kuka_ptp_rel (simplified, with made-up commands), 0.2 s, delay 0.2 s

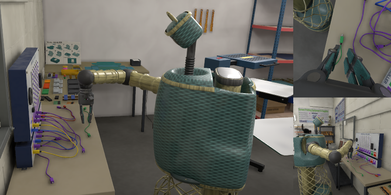R joints 86 44 103 123 -83 -95 -35, 583 -78 87, -4 10 -99, 91 41 0, 24. Torso joints 541. Base. Camera 46 1353 694, 14 -95 -30, -99 -16 5

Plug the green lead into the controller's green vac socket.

PTP_REL {A1 -1.11, A2 -0.01, A3 -0.56, A4 0.08, A5 -1.05, A6 0.64, A7 -0.56}
SET_torso({t1 4.8})
